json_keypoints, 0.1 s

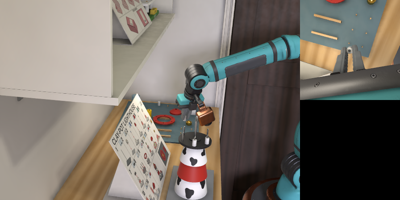R 533 287 886, 28 -20 -94, -59 -81 0, 12. Camera -151 1630 1557, 51 -78 -37, -83 -56 3
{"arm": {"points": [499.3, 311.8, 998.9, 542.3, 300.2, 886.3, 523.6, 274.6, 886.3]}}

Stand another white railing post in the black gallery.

{"arm": {"points": [465.8, 364.9, 1040.5, 504.8, 349.0, 927.7, 493.1, 332.8, 927.7]}}
